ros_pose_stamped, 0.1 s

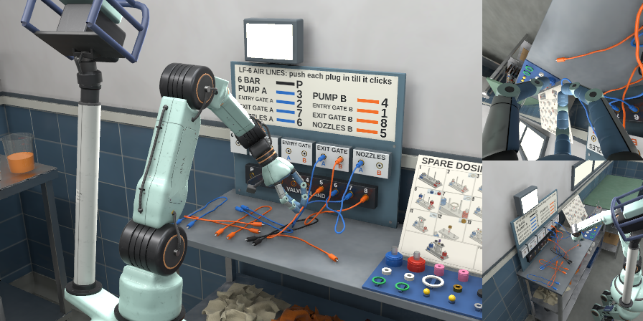R 459 -27 1021, 24 -52 -82, 92 38 4, 16, tips 0 -32 146, 6 3 146, -8 5 147. Base. Camera -728 -995 1677, 67 67 -32, 70 -71 -3
pose: {position: {x: 0.4591, y: -0.0272, z: 1.0210}, orientation: {x: 0.536, y: 0.789, z: -0.153, w: 0.258}}
gripper: {position: 0.0161}
thumb: {thumb_x: 0.0000, thumb_y: -0.0322, thumb_z: 0.1463}
index: {index_x: 0.0061, index_y: 0.0026, index_z: 0.1456}
middle: {middle_x: -0.0080, middle_y: 0.0049, middle_z: 0.1471}
base: {forward: 0.0000, left: 0.0000, turn_left: 0.000}

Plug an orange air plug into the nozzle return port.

pose: {position: {x: 0.4563, y: -0.0696, z: 0.9990}, orientation: {x: 0.635, y: 0.710, z: -0.182, w: 0.242}}
gripper: {position: 0.0148}
thumb: {thumb_x: 0.0000, thumb_y: -0.0323, thumb_z: 0.1463}
index: {index_x: 0.0057, index_y: 0.0032, index_z: 0.1448}
middle: {middle_x: -0.0071, middle_y: 0.0045, middle_z: 0.1463}
base: {forward: 0.0001, left: 0.0000, turn_left: 0.000}
